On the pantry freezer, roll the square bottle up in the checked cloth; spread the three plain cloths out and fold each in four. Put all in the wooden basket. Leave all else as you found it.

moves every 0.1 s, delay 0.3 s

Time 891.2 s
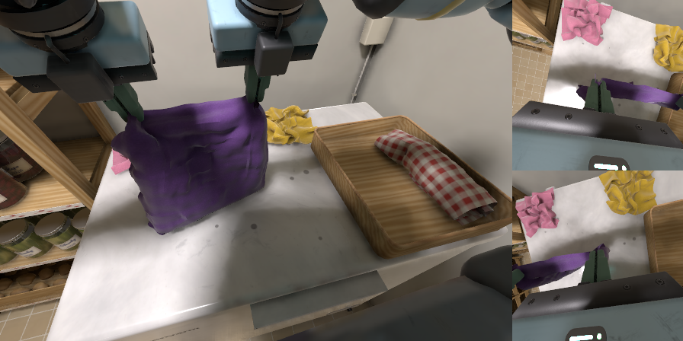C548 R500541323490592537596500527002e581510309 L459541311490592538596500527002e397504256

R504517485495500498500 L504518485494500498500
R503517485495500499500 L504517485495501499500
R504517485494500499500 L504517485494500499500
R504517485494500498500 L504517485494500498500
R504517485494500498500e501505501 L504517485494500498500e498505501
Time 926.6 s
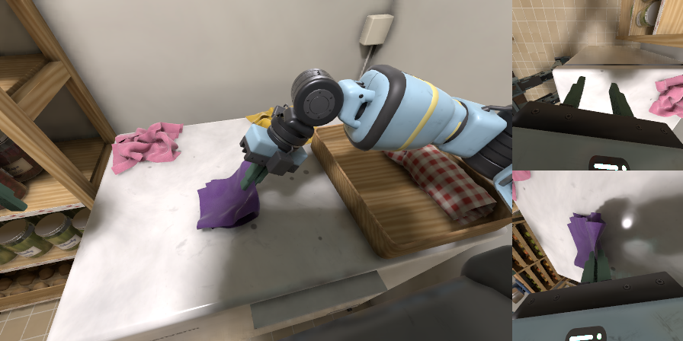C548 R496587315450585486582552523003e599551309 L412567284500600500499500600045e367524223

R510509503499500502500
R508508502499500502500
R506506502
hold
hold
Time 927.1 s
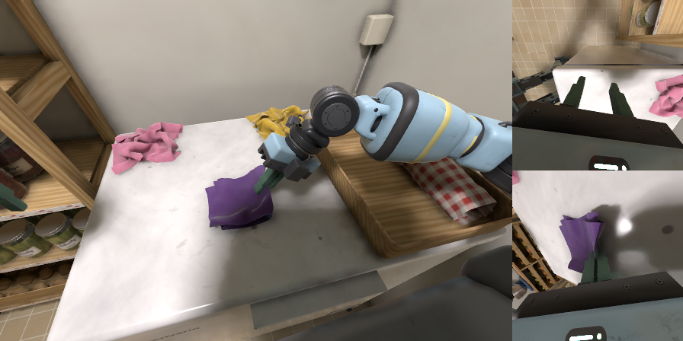C548 R502592316446583484580556522003e607554304 L412567284500600500499500600045e367524223

hold
hold
R501500500
R503500501 B500502500
R505500501 B500505500
R507500502 B500508500
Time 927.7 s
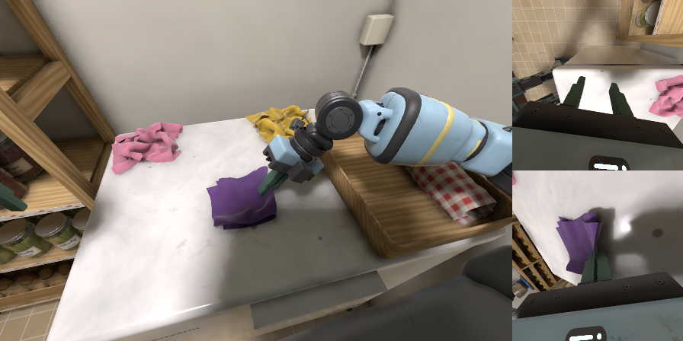C548 R504594317445582484579557522003e608555303 L412567284500600500499500600045e367524223

R509500502 B500510500
R511500503 B500512500
R512500503 B500513500
R514500504 B500514500
R514500504 B500515500
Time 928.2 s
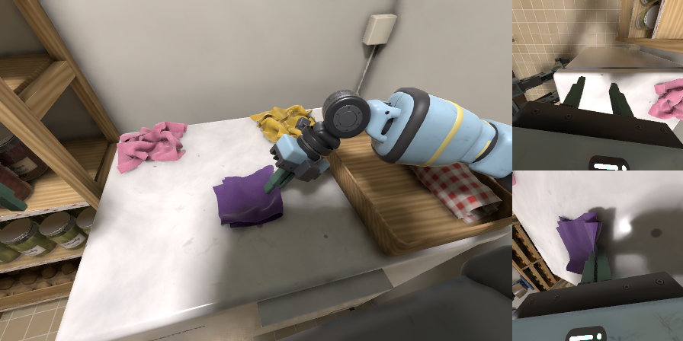C548 R507594318445582484579557522003e611555302 L412567284500600500499500600045e367524223

R515500504 B500515500
R514500504 B500514500
R514500504 B500514500
R512500503e509495494 B500513500
R510500502 B500511500
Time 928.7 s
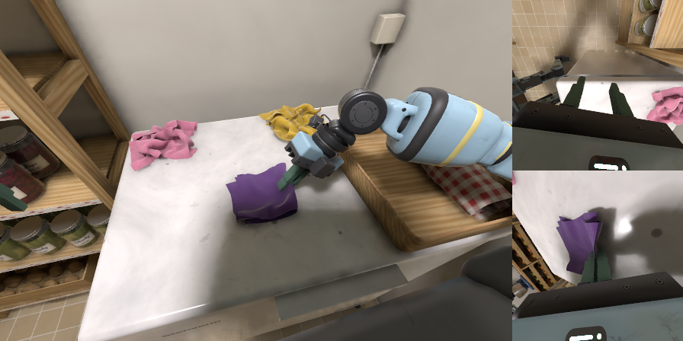C548 R515593320445582484579557522003e617555298 L412567284500600500499500600045e368524223

R509500502 B500509500
R507501502 B500507500
R504501502 B500504500
R502500501
hold
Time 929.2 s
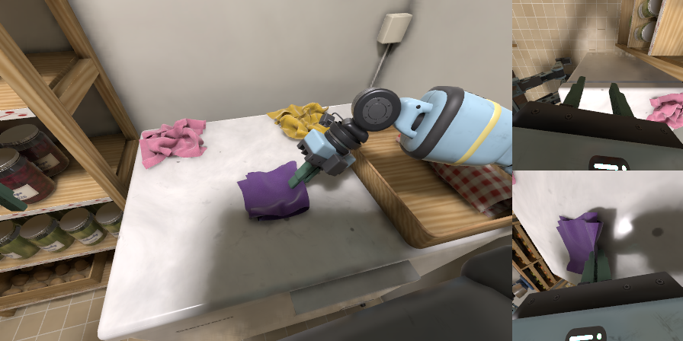C548 R521593322445582484579557522003e621553295 L412567284500600500499500600045e367524223

hold
hold
hold
R501494500500499499500
R502488500501497498500
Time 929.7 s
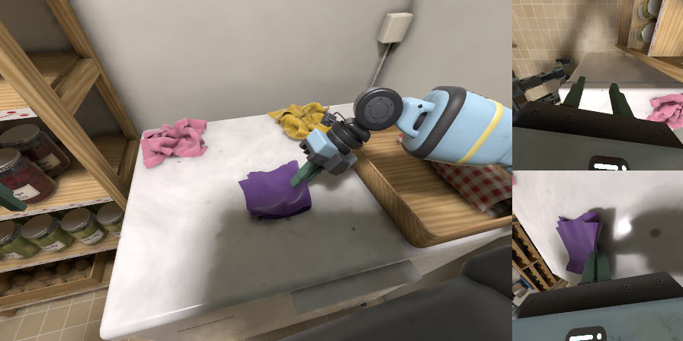C548 R522594322445582484579557522003e621553294 L412567284500600500499500600045e367524223

R503482500501495497500
R505479500501494497500
R507477500502494496500
R507477500502494496500
R507477500501494496500
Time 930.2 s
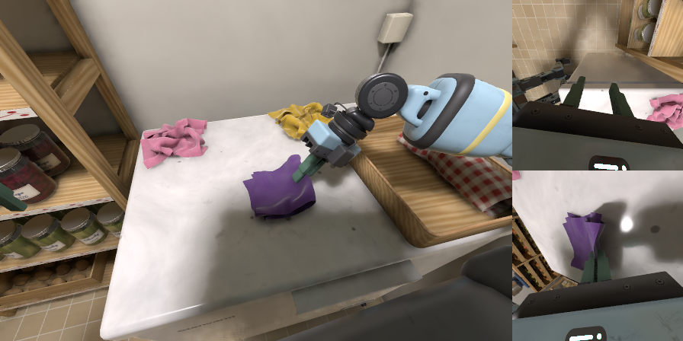C548 R523587322449584482580554527003e620551296 L412567284500600500499500600045e367524223

R508478500501494497500
R509478499502492497500
R510478499502490496500
R510479498502489496500e497487503
R511479498503488497500
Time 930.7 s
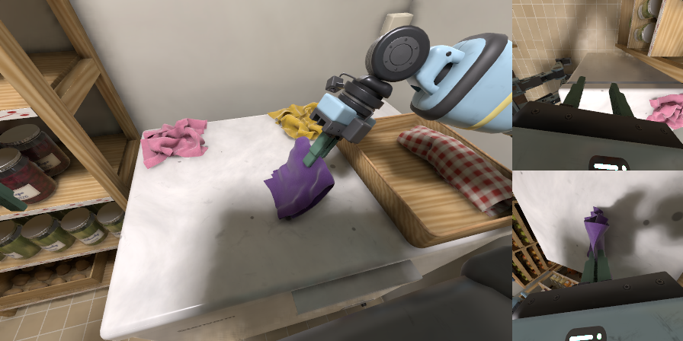C548 R528575322457588480579548538003e618546298 L412567284500600500499500600045e367524223

R512479498503488497500
R513480497502488497500
R514480497502488496500
R516481497503488496500
R517484496503487496500
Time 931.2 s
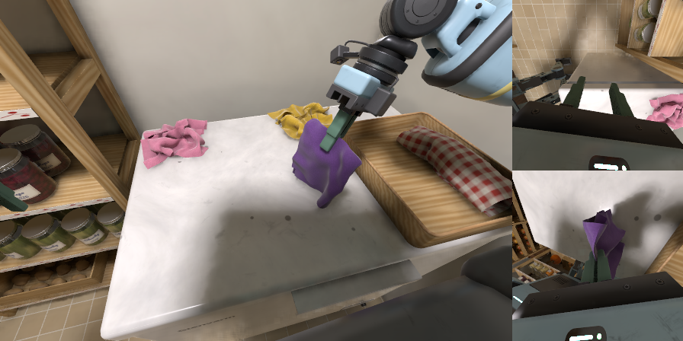C548 R533565322466591476573541555003e616540299 L412567284500600500499500600045e367524223

R519488497503487496500
R519491498504487497500e505491496
R519494499504486498500e509488493
R521495498504486498500e510488490
R522496499505487498500e512488488
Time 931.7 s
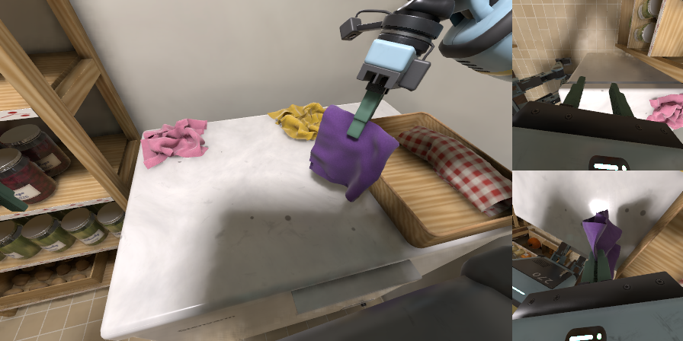C548 R543555320480595475558532575003e616536300 L412567284500600500499500600045e367524223

R524497499505487497500e512490488
R525496499505487497500e512494488
R525497499505487498500e512497488
R525498500504487498500e511496488
R524498500504486498500e512494486
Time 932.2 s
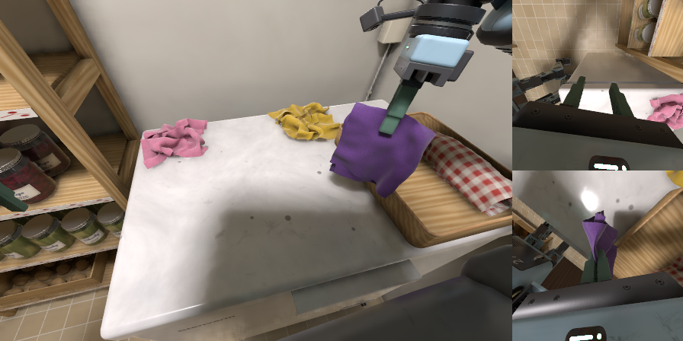C548 R555552320490597479538523590003e621530294 L412567284500600500499500600045e367524223

R524499499505487498500
R524500499505488498500
R524501500504490499500
R524502500503491500500e514500482
R524503499503492500500e514500481
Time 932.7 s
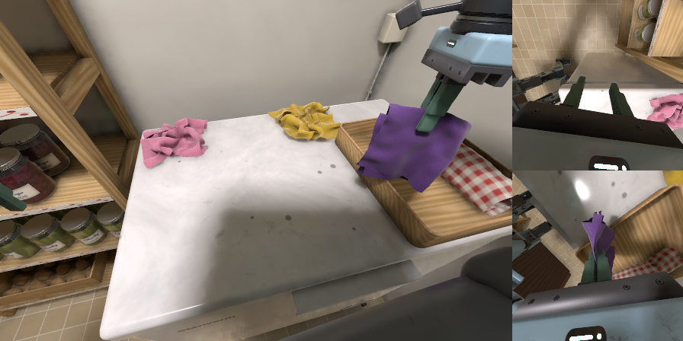C548 R569551319498599486515514598003e628527287 L412566284500600500499500600045e367524223

R524503499503492500500e513503482
R524505499503491500500e512506483
R524505500504491500500e511506483
R523507500504490499500
R518509500503490499500
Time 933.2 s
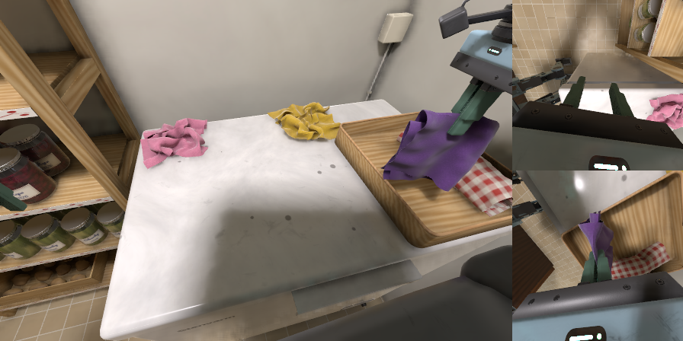C548 R581552319499600491500509600003e635529278 L412566284500600500499500600045e367524223

R512512500503490500500
R506517501501493500500
R502522501499496499500
R501524502496498499500
R500522504495499499500
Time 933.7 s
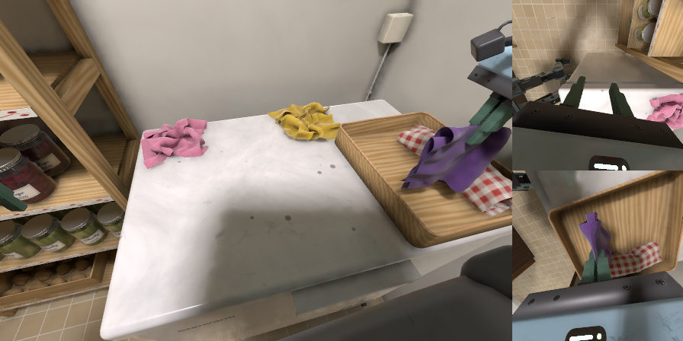C548 R592558319500600498480502598003e641533269 L412567284500600500499500600045e367524223

R498518510494499499500
R496515515493500498500
R495513518493500498500
R495512519494500499500
R496511519494500499500
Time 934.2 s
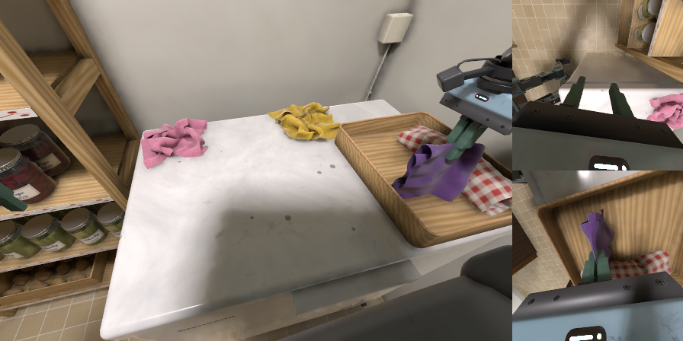C548 R592568322502599490477510597003e640535271 L412567284500600500499500600045e367524223

R496511519494500498500
R496510518495500498500
R496509516496500499500e487497515
R497507512497500499500e490497511
R498504508498500500500e492498509
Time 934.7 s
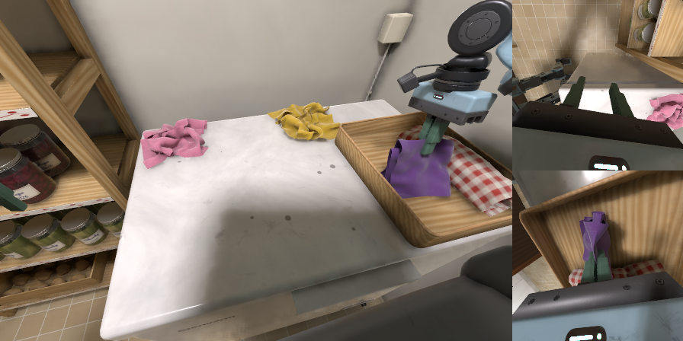C548 R589575332506597477478524595003e632534283 L412567284500600500499500600045e367524223

R499502504499500500500
hold
hold
hold
R499502504499500500500
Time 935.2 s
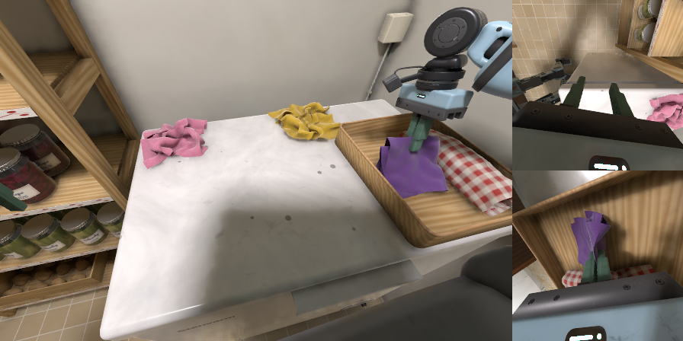C548 R588578338507596472478529593003e627533289 L412566284500600500499500600045e367524223

R497504508498500500500
R496507512497499499500
R495509514497499499500
R495510515496500499500
R495510515496500499500
R495511515497500499500
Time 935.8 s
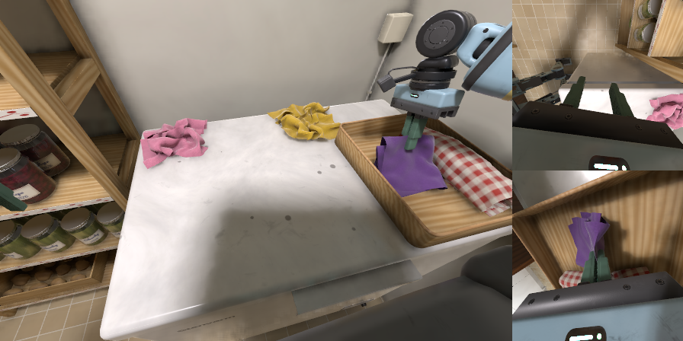C548 R587579340507595470478531592003e624533292 L412566284500600500499500600045e367524223

R496511515497500499500
R496511514497500500500
R496511514497500500500
R496511513497500499500
R496510512498500499500
